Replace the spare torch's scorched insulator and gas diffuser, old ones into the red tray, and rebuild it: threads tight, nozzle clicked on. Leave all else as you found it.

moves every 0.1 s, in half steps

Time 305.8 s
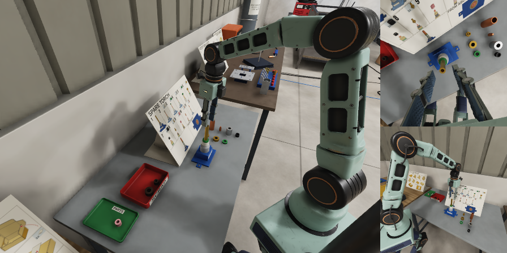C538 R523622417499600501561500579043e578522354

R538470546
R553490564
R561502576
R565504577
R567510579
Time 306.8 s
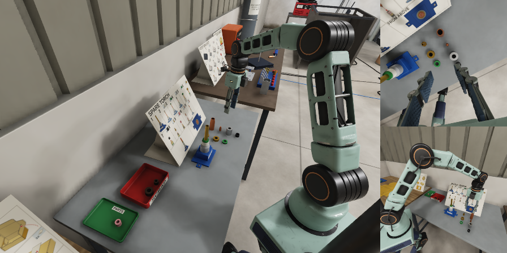C538 R554633454500600499561501579052e582531375

R534588543
R525596531
R517598519
R508592510
R502572504
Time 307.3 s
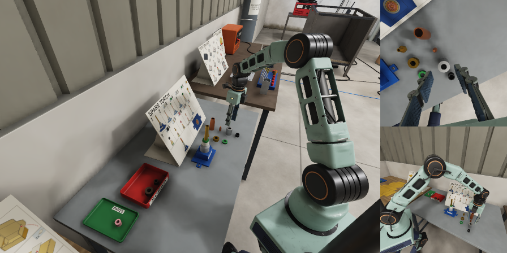C538 R560658460500600499561500579052e582541387

R500550500
R498524500
hold
R500498500
hold
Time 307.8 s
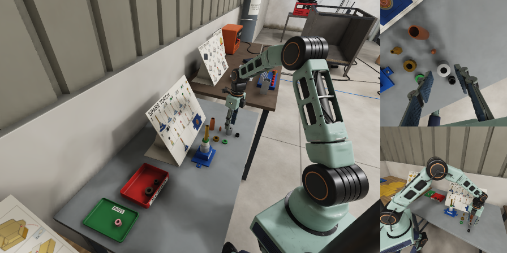C538 R560663460500600500561500579052e581543390

R500504500
R500520500
R500538500
R500544500
R500538500
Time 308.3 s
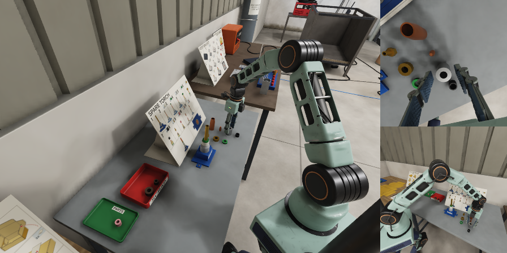C538 R560670460500600500561500579052e580546392

R500520500
R500506500
hold
R500500500500500500475
hold
hold
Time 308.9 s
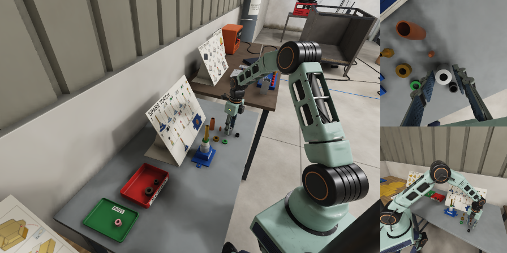C538 R560672460500600500561500579038e580548393

hold
hold
hold
R500500500500500500494
hold
hold
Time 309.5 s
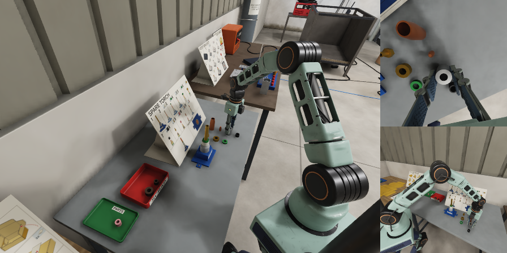C538 R560672460500600500561500579032e580548393

hold
hold
R500480500
R500458498
R498428496
R496410494
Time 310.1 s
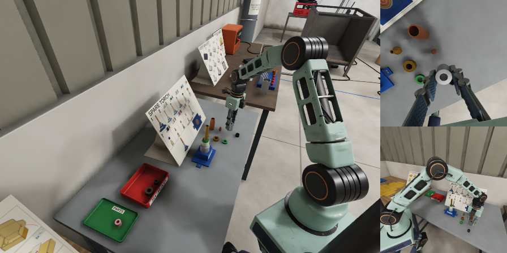C538 R559661460500600501561500579032e581543390

R492400490
R487398483
R479400473
R471404465
R462414456498500500500
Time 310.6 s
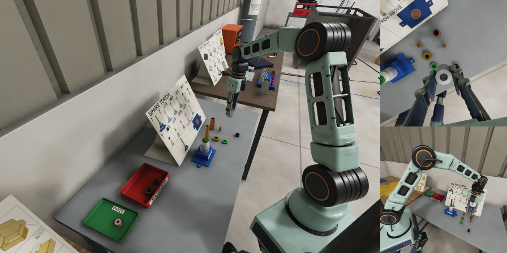C538 R554634453500600501561499579032e582532377

R454424446
R447436434
R441448428
R437462423
R433472421
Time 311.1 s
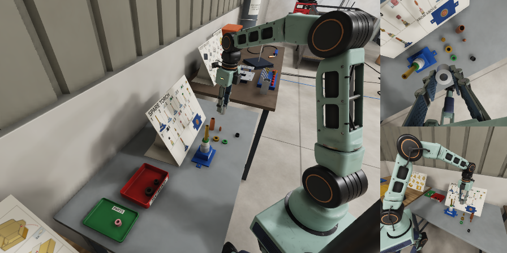C538 R538619435500600501561500579032e580524362

R433482419
R435490421
R443498430
R454506446
R471520467
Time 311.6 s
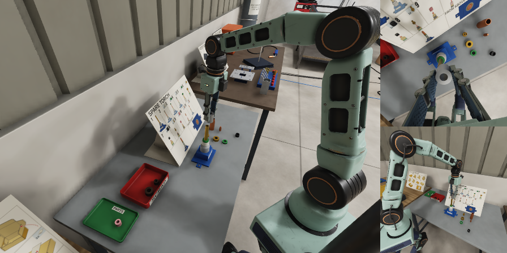C538 R523619417500600500561500579032e578521353

R487526487
R498520496
hold
R500500500
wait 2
R500502500
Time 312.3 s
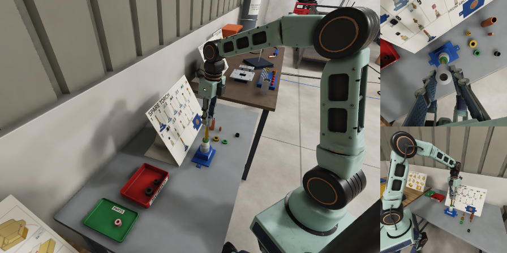C538 R522622416500600500561500579032e577522354

R500506500
R500510500
R500510500
R500510500
R500510500
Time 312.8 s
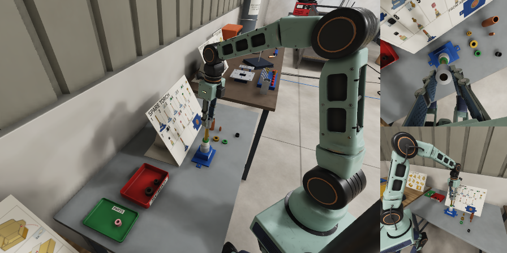C538 R522625416500600500561500579032e577522355

hold
hold
hold
R500514500
R500530500
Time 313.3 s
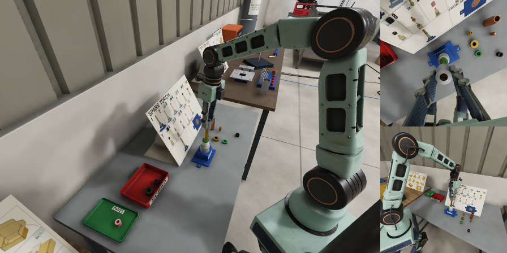C538 R522627416500600500561500579032e577522355

R500546502
R500554502
R500556500
R500550500
R500540500
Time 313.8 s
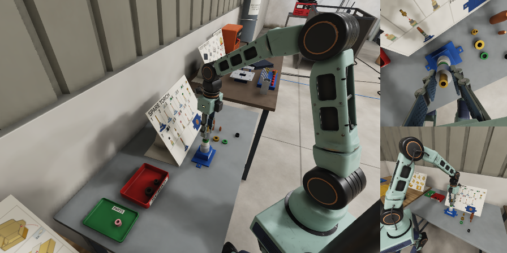C538 R522641416500600500561500579032e573525360

R500528500
R500514500
R500504500500500500516
hold
hold
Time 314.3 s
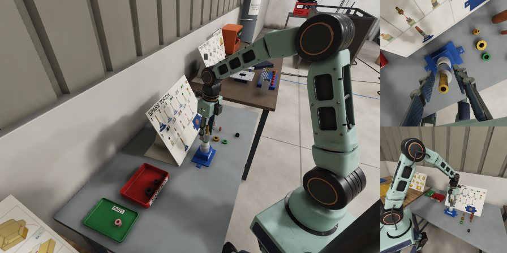C538 R522644416500600500561500579048e572526361

R500500500
hold
hold
R500480500
R500456500
R500432500
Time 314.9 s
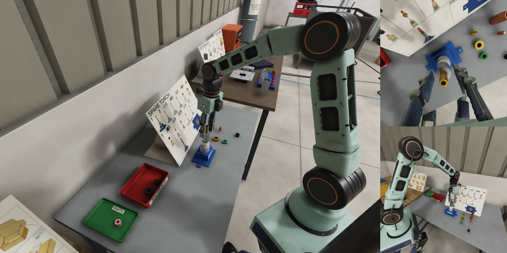C538 R522637416500600500561500579048e574525359

R502420500
R506418504
R512430511
R533454531
R556482548
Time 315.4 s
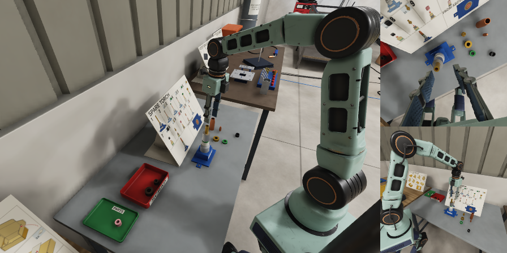C538 R527620421500600500561500579048e579522354

R571502563
R579518569
R577538569
R567556561
R554576550
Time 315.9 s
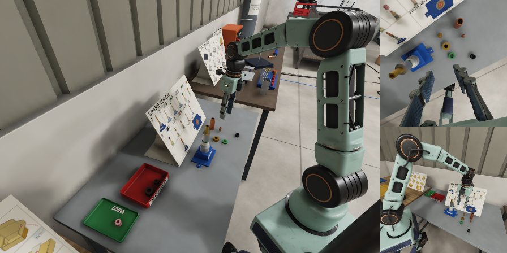C538 R547630438500600499562501579048e582524363

R542592536
R525600521e500526548
R512606509
R504608504
R500600502
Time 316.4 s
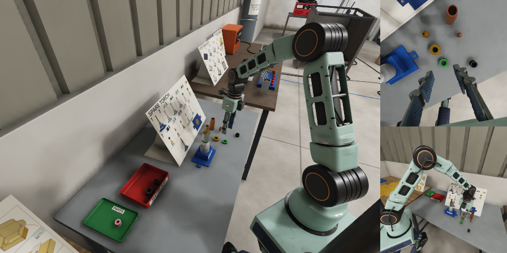C538 R552658442500600499561501579048e580533377

R498578500
R498554498
R500526498
hold
R500500502
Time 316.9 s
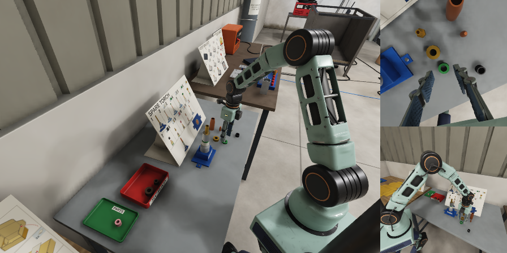C538 R552667441500600500561500579048e578537382

hold
R500502500
R500516500
R500530500
R500536500
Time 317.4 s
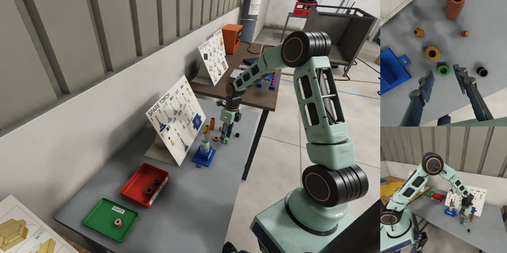C538 R552672442500600500561500579048e578539384

R500530500
R500516500
R500506500
hold
R500500500500500500474
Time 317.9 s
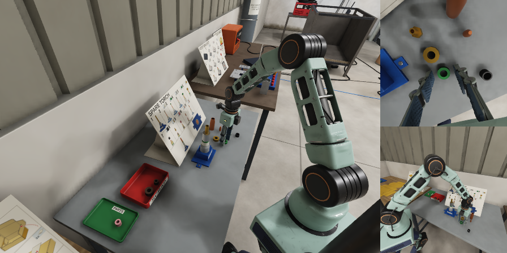C538 R552675442500600500561500579048e577541386

hold
hold
hold
hold
hold
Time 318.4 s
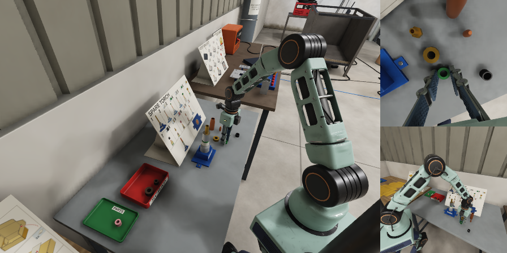C538 R552675442500600500561500579027e577541386

R500500500502500500494
hold
hold
hold
hold
R500480500
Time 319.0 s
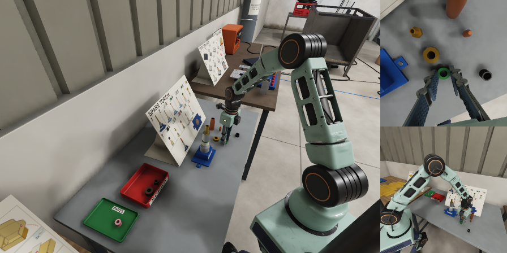C538 R552675441500600500561500579027e577541386

R500458500498500500500
R500432500
R500412500
R500398498
R498394496
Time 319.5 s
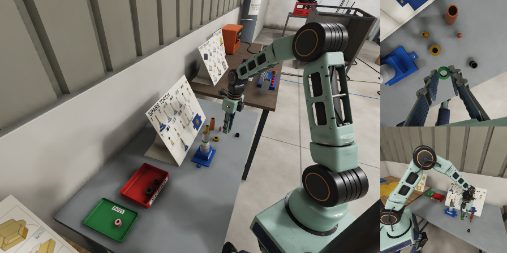C538 R552653441500600500561500579027e580532376

R492396492
R483400485
R469406473
R456414462
R444432450
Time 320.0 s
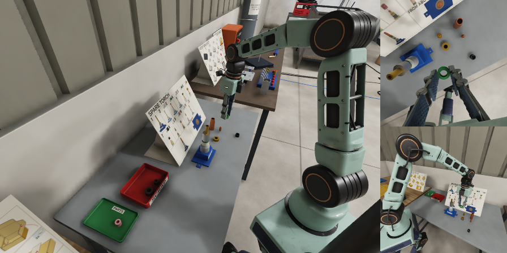C538 R544627435500600500562500579027e582524363

R433450441
R425468435
R423484433
R431496441
R448506454
